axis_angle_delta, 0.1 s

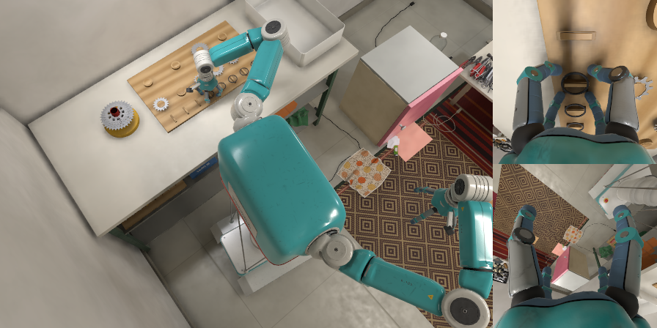R 376 -304 282, 0 0 -100, 0 100 0, 126, tips 0 -73 123, 72 0 123, 0 72 123, -72 0 123. L 26 570 25, -1 0 -100, -81 59 0, 53, tips 0 33 123, 33 0 123, 0 -33 123, -33 0 123. Base. Camera -237 -268 1332, 17 33 -93, 87 -49 -1

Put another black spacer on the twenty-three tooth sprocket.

right ring: 0.0 0.0 0.0
left position: 0.0 0.0 0.0; gripper: 4.4; thumb: 0.0 -0.5 0.0; index: -0.4 0.0 0.0; middle: 0.0 0.5 0.0; ring: 0.5 0.0 0.0
base: 0.0 0.0 0.0
